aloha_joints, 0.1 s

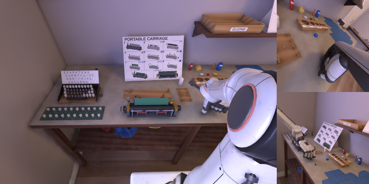R joints 25 1 131 -60 30 71, 485 -266 -3, 0 0 -100, 49 -87 0, 0, tips 25 51 153, 26 80 155, 9 61 94, -14 58 84, -30 58 76. Torso joints 409. Base. Camera 22 154 628, 71 -1 -71, -2 -100 0
[0.443, 0.016, 2.284, -1.041, 0.525, 1.232, 0.00, 0.025, 0.051, 0.153, 0.026, 0.080, 0.155, 0.009, 0.061, 0.094, -0.014, 0.058, 0.084, -0.030, 0.058, 0.076, 0.409, 0.000, 0.000, 0.000]

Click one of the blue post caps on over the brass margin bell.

[0.443, 0.001, 2.279, -1.012, 0.540, 1.190, 0.00, 0.025, 0.058, 0.150, 0.027, 0.073, 0.152, 0.009, 0.062, 0.090, -0.015, 0.059, 0.080, -0.030, 0.059, 0.073, 0.409, 0.000, 0.000, 0.000]
